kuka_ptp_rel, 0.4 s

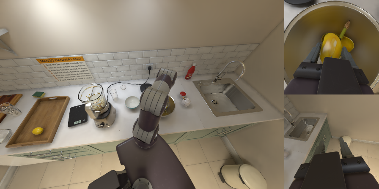R joints 27 -7 34 120 -46 -35 27, 490 -308 1300, 88 0 -47, 0 -100 0, 51. L joints 36 24 58 93 15 -21 -3, 358 430 996, 29 33 -90, 75 -66 0, 70. Torso joints 907. Base. Head 62 52. Camera -23 67 1776, 29 55 -79, 88 -47 0

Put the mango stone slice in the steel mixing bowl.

L: GRIP(64.4)
